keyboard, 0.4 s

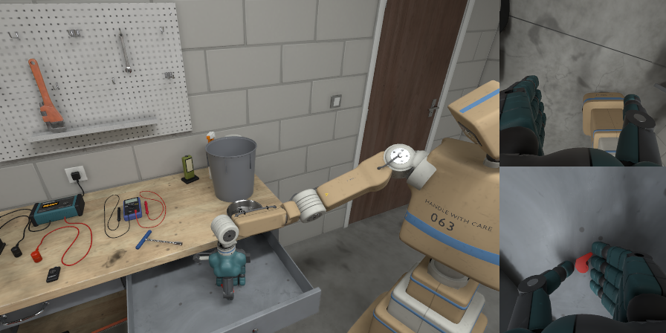R -96 845 683, 0 100 0, -1 0 100, 32, tips 0 -31 180, 43 27 183, 14 27 183, -14 27 183, -43 27 183. L 379 812 133, 4 100 3, -64 0 77, 156, tips 0 97 180, 43 -93 183, 14 -93 183, -14 -93 183, -43 -93 183. Camera 871, -1 46 89, 100 3 0

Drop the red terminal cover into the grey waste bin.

R> d2 r2 x14 thumb 0 5 0 index 0 -7 0 middle 0 -7 0 ring 0 -7 0 little 0 -7 0
